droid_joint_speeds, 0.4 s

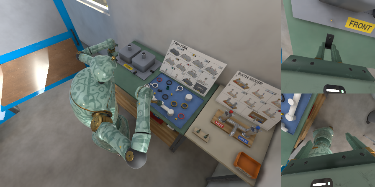R joints 136 50 -87 126 -99 123 -143, 365 -190 292, 0 0 -100, 0 -100 0, 110. L joints 116 142 -95 127 126 -122 67, 147 558 95, 0 -1 -100, 65 -76 0, 21. Torso joints 220. Base. Camera 314 -567 1067, 5 56 -83, 99 -12 -3

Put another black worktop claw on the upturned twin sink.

[0.00, 0.01, 0.00, 0.01, 0.00, 0.00, 0.00, 0.00, 0.27, -0.22, -0.31, -0.32, -0.27, 0.07, -0.11, 0.88, 0.000, 0.000, 0.000, 0.000]
